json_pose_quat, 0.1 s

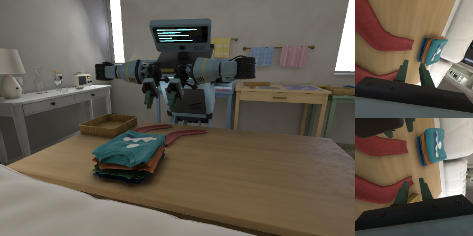R 505 -79 154, 70 10 -70, 71 -1 71, 29. L 504 41 154, 70 -6 -71, 71 0 71, 30. Base. Camera 1383 343 354, -92 -28 -27, -29 96 0
{"right": {"position": [0.505, -0.079, 0.154], "rotation": [0.236, 0.641, 0.663, 0.304], "gripper": 0.029}, "left": {"position": [0.504, 0.041, 0.154], "rotation": [0.290, 0.663, 0.643, 0.249], "gripper": 0.030}, "base": [0.000, 0.000, 0.000]}

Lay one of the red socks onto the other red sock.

{"right": {"position": [0.513, -0.082, 0.154], "rotation": [0.218, 0.650, 0.671, 0.283], "gripper": 0.032}, "left": {"position": [0.495, 0.038, 0.154], "rotation": [0.271, 0.691, 0.627, 0.238], "gripper": 0.033}}
